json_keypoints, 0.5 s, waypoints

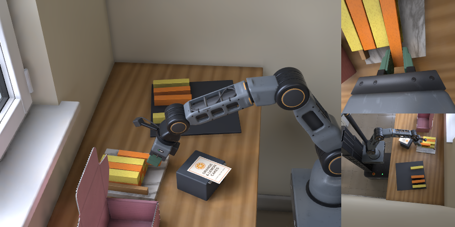R 631 57 73, 43 -6 -90, -14 -99 0, 23. Camera 388 1377 1292, 11 -78 -61, -99 -9 -6
{"arm": {"points": [579.5, 64.9, 181.3, 633.7, 79.0, 73.0, 627.5, 36.0, 73.0]}}

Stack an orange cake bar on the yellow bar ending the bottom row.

{"arm": {"points": [581.7, 65.2, 177.6, 635.9, 86.9, 68.7, 628.0, 29.0, 69.0]}}
